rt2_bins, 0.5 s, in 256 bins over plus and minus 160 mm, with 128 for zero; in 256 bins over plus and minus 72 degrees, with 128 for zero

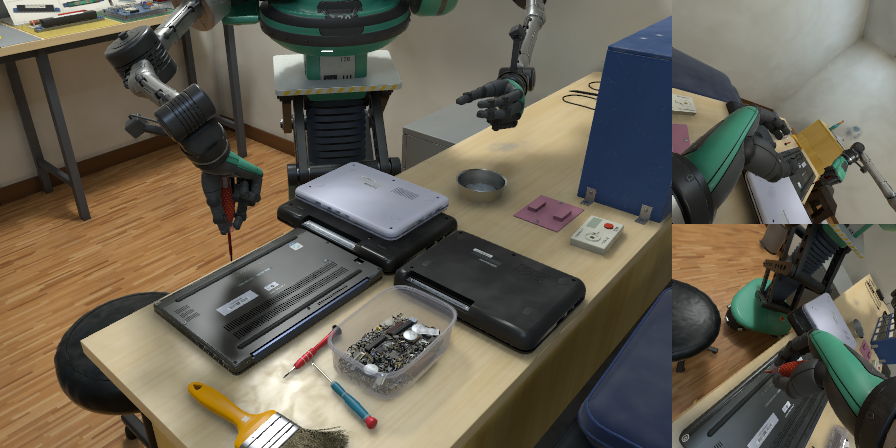R 529 -229 94, 17 -2 -98, -87 46 -16, 10, tips 16 33 124, 24 58 125, 7 56 125, -10 43 56, -22 42 51. L 364 212 207, 37 -93 -2, -93 -36 -3, 42, tips 15 -18 124, 23 -75 126, 6 -75 125, -10 -40 66, -21 -39 60. Base. Camera 1373 -137 584, -85 8 -51, 11 99 -2

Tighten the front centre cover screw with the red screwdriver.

0 129 129 124 128 128 129 253 128 128 128 128 128 128 128 128 128 128 128 128 128 128 128 128 128 128 128 128 128 143 128 128 128 128 128 128 128 128 128 128 128 128 128 128 128 128 128 128
